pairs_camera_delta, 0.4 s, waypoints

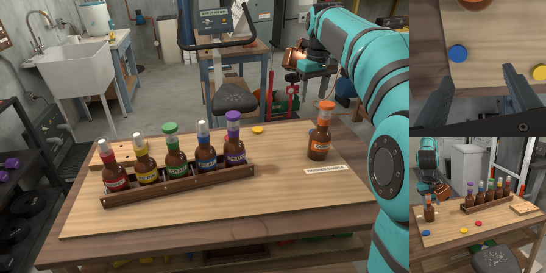R 341 -128 808, 8 82 56, -97 20 -16, 59. Camera 553, -8 -82 -56

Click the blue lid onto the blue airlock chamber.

position x=+51 y=+55 z=+65 rotation rx=-0.2 ry=-1.4 rz=-1.4
